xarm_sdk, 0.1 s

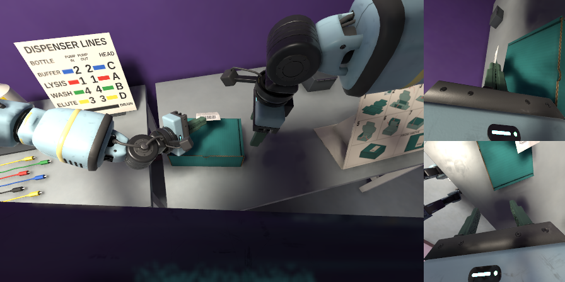R 424 -94 246, 11 4 -99, 99 -9 10, 66. L 508 48 169, 72 -63 -27, -39 -5 -92, 0. Base. Head 2 56. Camera 147 3 593, 56 2 -83, 4 -100 0
right.set_servo_cartesian([423.5, -94.2, 245.6, 174.0, -2.6, 85.2])
right.set_gripper_position(509)
left.set_servo_cartesian([507.8, 47.7, 168.7, -106.5, -16.6, -126.3])
left.set_gripper_position(1)
base.move(0.0, 0.0, 0.0)
head.move(2.1, 55.7)

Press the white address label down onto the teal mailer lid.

right.set_servo_cartesian([457.0, -60.2, 225.8, 175.5, -2.7, 86.6])
right.set_gripper_position(256)
left.set_servo_cartesian([475.0, 42.2, 164.4, -106.8, -16.7, -132.0])
left.set_gripper_position(0)
base.move(0.0, -0.2, 0.0)
